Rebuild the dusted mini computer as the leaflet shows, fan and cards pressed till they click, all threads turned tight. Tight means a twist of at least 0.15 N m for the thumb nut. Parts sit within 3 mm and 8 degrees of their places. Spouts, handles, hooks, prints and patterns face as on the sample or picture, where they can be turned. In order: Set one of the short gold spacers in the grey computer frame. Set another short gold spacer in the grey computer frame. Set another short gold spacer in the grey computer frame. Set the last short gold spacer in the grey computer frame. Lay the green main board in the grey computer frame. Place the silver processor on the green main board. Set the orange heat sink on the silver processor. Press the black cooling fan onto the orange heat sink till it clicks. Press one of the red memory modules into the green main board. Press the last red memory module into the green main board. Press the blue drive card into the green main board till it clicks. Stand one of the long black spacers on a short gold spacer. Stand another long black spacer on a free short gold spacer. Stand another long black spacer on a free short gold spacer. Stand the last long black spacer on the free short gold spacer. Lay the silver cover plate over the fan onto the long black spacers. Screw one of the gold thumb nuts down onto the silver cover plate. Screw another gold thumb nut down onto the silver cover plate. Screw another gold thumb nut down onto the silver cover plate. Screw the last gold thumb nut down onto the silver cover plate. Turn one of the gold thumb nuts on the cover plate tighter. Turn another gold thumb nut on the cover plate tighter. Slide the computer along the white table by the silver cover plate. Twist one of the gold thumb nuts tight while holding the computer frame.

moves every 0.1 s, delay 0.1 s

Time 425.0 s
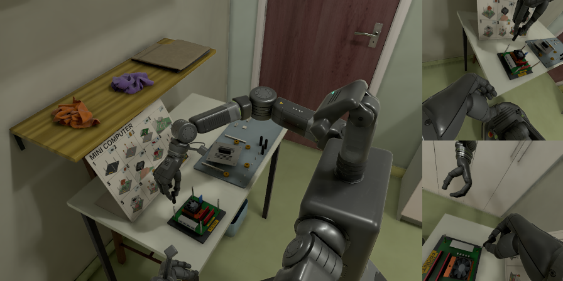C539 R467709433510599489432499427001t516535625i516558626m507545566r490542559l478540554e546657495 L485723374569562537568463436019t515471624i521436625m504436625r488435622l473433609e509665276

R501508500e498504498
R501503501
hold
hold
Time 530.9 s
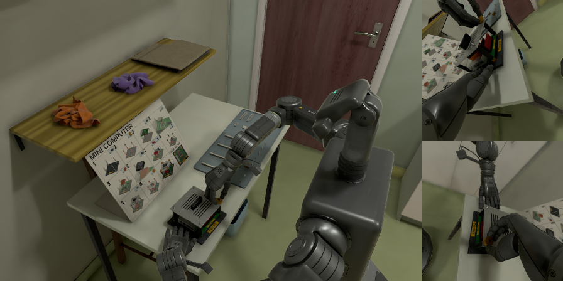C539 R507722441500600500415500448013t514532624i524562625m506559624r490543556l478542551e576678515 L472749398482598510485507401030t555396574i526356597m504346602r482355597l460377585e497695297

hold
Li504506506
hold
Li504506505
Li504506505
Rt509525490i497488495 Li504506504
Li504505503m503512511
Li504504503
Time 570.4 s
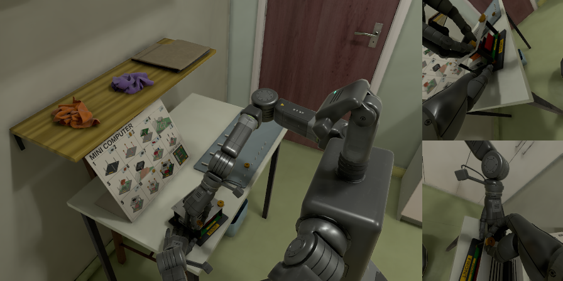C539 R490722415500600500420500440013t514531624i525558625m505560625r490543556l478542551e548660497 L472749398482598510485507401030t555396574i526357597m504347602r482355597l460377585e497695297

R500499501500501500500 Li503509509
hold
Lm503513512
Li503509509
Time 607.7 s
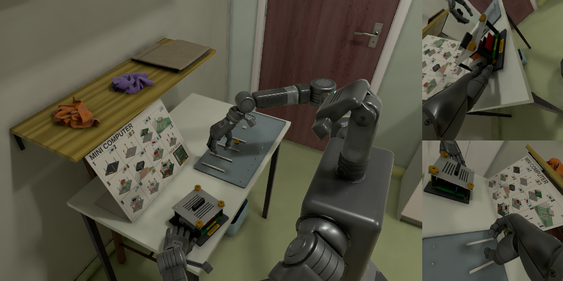C539 R511718506500600500406500467030t515524624i524569625m506569625r490540566l479539559e608664524 L472749399482598510485507401029t555396574i527357597m504347602r482355597l460377585e497695297

R522509548501523500500e528496498
R521509546501522499500
R521511545500522499500
R520513543500521500500
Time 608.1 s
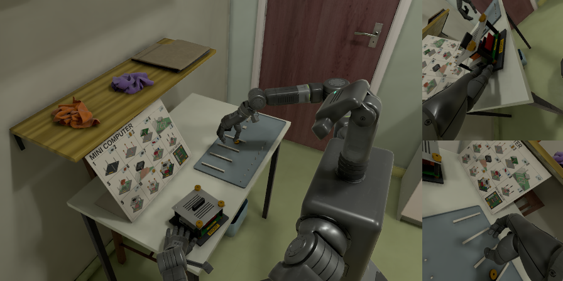C539 R521723526500600500400500500030t515524624i524569625m506569625r490540566l479539559e621663523 L472749399482598510485507401029t555396574i527357597m504347602r482355597l460377585e497695297

R519516542500520500500
R517518536501517500500
R511519526501512500500
R506521515500507499500
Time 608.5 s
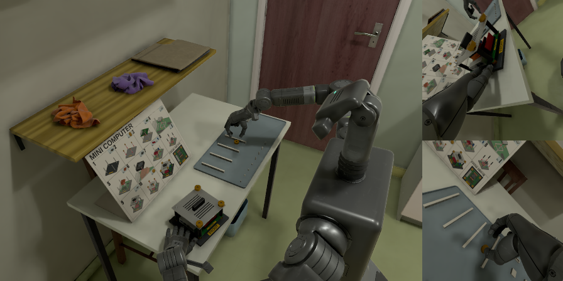C539 R530731544499600500404500529030t515524624i524569625m506569625r490540566l479539559e627664521 L472749399482598510485507401029t555396574i527357597m504347602r482355597l460377585e497695297

R501517505500503499500
R499511502 Li503509509
R498505500
Lm502513512
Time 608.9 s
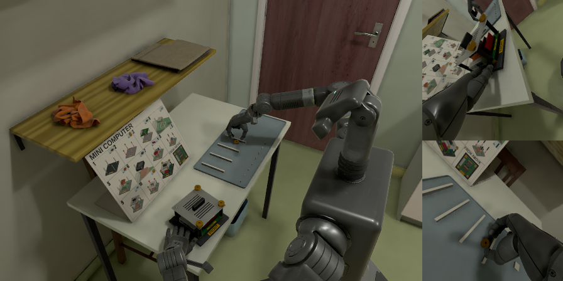C539 R531736546500600500405500532030t515524624i524569625m506569625r490540566l479539559e626666522 L472749399482598510485507401029t555396574i527357597m504347602r482355597l460377585e497695297

Li502508509
hold
hold
Li503507508
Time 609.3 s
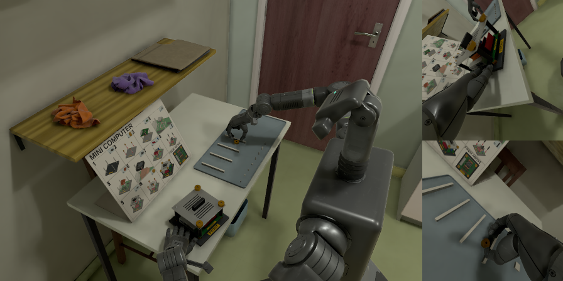C539 R531736545500600500405500532030t515524624i524569625m506569625r490540566l479539559e626666522 L472749399482598510485507401030t555396574i527357597m504347602r482355597l460377585e497695297

hold
R498500499 Li503509509
hold
Li503508508m502512512
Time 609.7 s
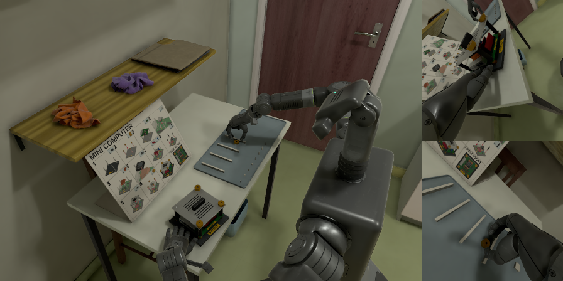C539 R530736545500600500405500532030t515524624i524569625m506569625r490540566l479539559e626666522 L472749399482598510485507401030t555396574i527356597m504347602r482355597l460377585e497695297

hold
Li503507507
R499501500
R499506500 L500512495
R500511500500501500500 Li502508508m502513513
R500513500
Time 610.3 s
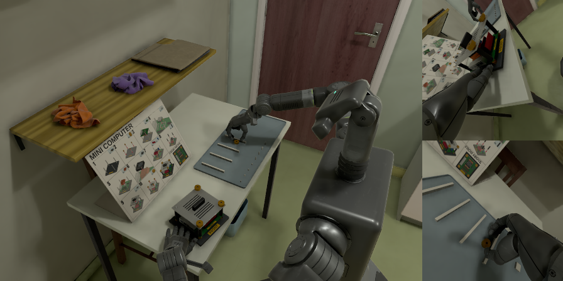C539 R530737545500600500405500532030t515524624i524569625m506569625r490540566l479539559e626666522 L472749399482598509485507401030t555396574i527356596m504346601r482355597l460377585e497695297

R499511500 Li502509508
R499507500
hold
hold
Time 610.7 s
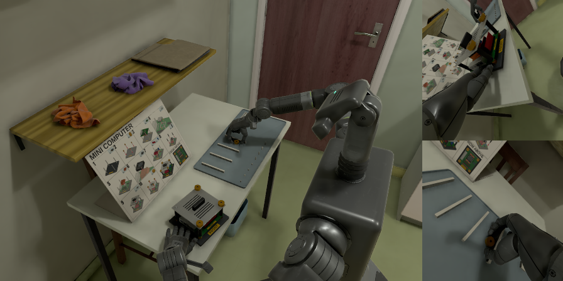C539 R531742545500600500405500533030t515524624i524569625m506569625r490540566l479539559e625667522 L472749399482598509485507401030t555396574i527357596m504346601r482355597l460377585e497695297

Rt500503500i500497500m500496500
Rt500504500i500496500m500495500 Lm501514513
Ri500496500m500495500
Rt500504500i500496500m500495500
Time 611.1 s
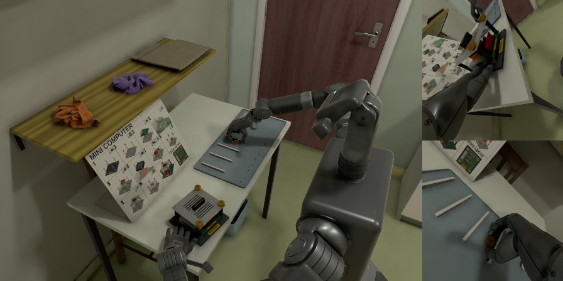C539 R531742545500600500405500533022t515528624i524565625m506564625r490540566l479539559e625667522 L472749399482598509485507401030t555396574i527357596m504346602r482355597l460377585e497695297

Ri500496500m500495500 Li502508509
Rt500503500i500495500m500495500
Rt500499500i500497500m500500499 Li502509509m502514513
Rt500505499i499499500m500498499 Li502509509
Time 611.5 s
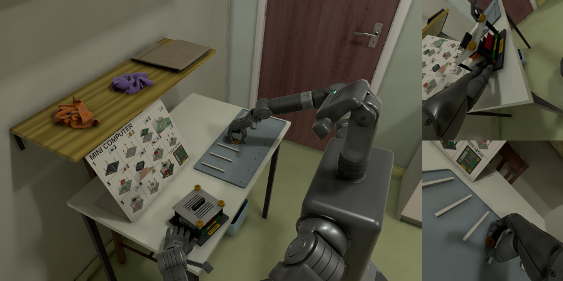C539 R531742545500600500405500532018t515528625i524562626m506561626r490540566l479539559e625667522 L472749399482598509485507401030t555396574i527356597m504347602r482355597l460377585e497695297

Rt501510497i499498499m500496498r500500497l500500498
Rt501511497i499497498 Li502509509
R498497500i499496499m500495499r500500497l501500497
R498491500i499495498m500495498r500500497
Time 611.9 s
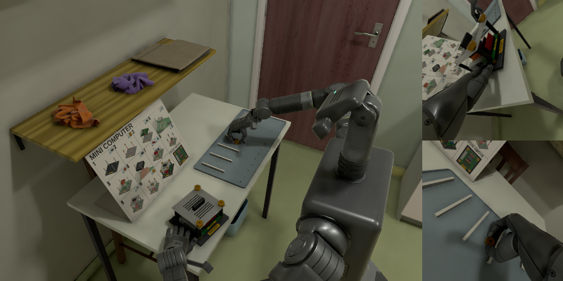C539 R531742545500600500405500533016t515530624i524563625m506561625r490540563l479540557e625667522 L472749399482598510485507401029t555396574i527357597m504347602r482355597l460377585e497695297

R498484500r500500497l501500498
R499483499r500500497l500500498
R499486499r500500497l500500498e502493500 Li502508509
R499492500t501510498l500500498
